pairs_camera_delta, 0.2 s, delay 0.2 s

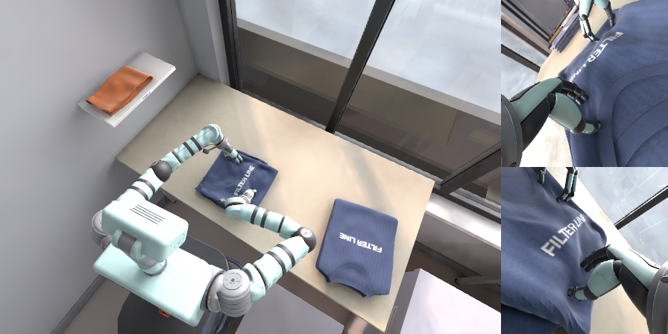R -9 157 1186, 5 44 90, 55 -76 34, 44, tips 13 11 105, 18 67 106, 4 67 105. L -88 -30 1285, 7 47 88, -89 -36 26, 44, tips 13 -11 104, 18 -67 105, 3 -68 105. Base. Camera 1151, -3 -46 -89

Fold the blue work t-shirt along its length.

R: position x=+0 y=+1 z=+2 rotation rx=+0.0 ry=+0.0 rz=-0.1 grip=+1 thumb thumb_x=+0 thumb_y=+0 thumb_z=+0 index index_x=+0 index_y=+0 index_z=+0 middle middle_x=+0 middle_y=+0 middle_z=+0 | L: position x=+0 y=+1 z=+2 rotation rx=+0.1 ry=-0.1 rz=-0.1 grip=+1 thumb thumb_x=+0 thumb_y=+1 thumb_z=+0 middle middle_x=+0 middle_y=+0 middle_z=+1
